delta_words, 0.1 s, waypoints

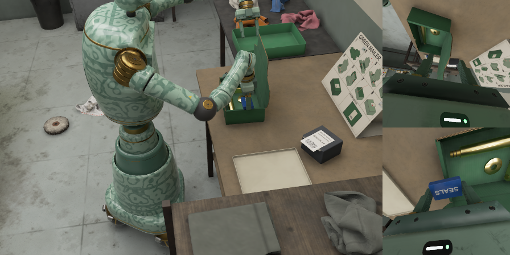R 174 1159 1467, 6 100 -1, -8 1 100, 69. L 221 1031 1819, 9 76 -64, 99 -2 12, 60. Base. Camera 1282, -4 66 75, 100 6 0

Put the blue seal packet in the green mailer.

R right 4 down 14 away 59 tipaway 1 ccw 3 close 2 L right 1 down 1 B500500500
